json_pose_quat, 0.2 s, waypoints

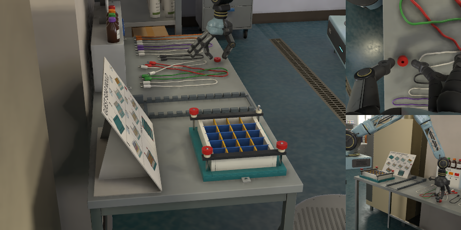R 584 -455 916, 5 1 -100, 96 28 5, 42, tips 0 -34 176, 30 124 157, 0 31 178, -30 124 157. Base. Camera 571 1829 1736, 9 -89 -44, -100 -9 -2
{"arm": {"position": [0.584, -0.455, 0.916], "rotation": [0.019, 0.601, 0.799, 0.018], "gripper": 0.042, "thumb": [0.000, -0.034, 0.176], "index": [0.030, 0.124, 0.157], "middle": [0.000, 0.031, 0.178], "ring": [-0.030, 0.124, 0.157]}, "base": [0.000, 0.000, 0.000]}

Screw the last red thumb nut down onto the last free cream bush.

{"arm": {"position": [0.584, -0.455, 0.908], "thumb": [0.000, -0.035, 0.176], "middle": [0.000, 0.032, 0.178]}}
